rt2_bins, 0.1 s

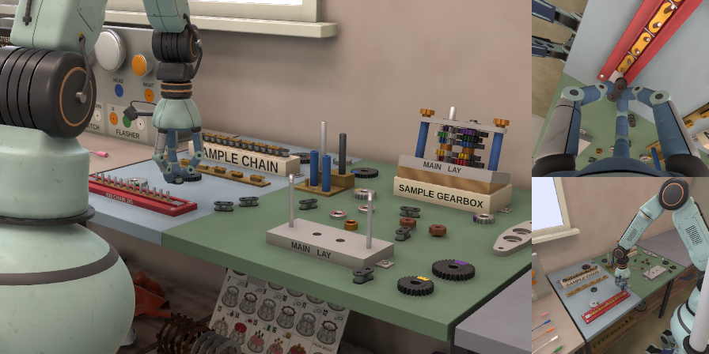R 359 153 72, -6 -1 -100, 99 8 -6, 10, tips 0 -19 146, 5 8 142, -7 8 143. Base. Camera -628 -909 480, 73 62 -28, 64 -77 -1

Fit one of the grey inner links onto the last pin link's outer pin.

0 127 130 126 128 128 128 255 128 128 128 128 128 128 128 128 128 128 128 128
